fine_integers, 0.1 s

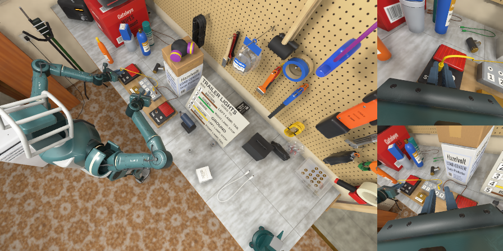R 486 -167 293, 78 27 -57, 31 -95 -3, 22. L 610 198 95, 84 -6 -53, -8 -100 -1, 11. Base. Camera 141 -654 1274, 28 16 -95, 50 -87 0
48583,-16675,29296,-26160,-3949,-13595,2235,60972,19814,9461,27236,-1230,15055,1064,0,0,0

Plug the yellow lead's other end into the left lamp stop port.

48566,-16655,29284,-26161,-3952,-13591,2235,61489,20375,8870,27214,-1291,15136,0,-3,8,0
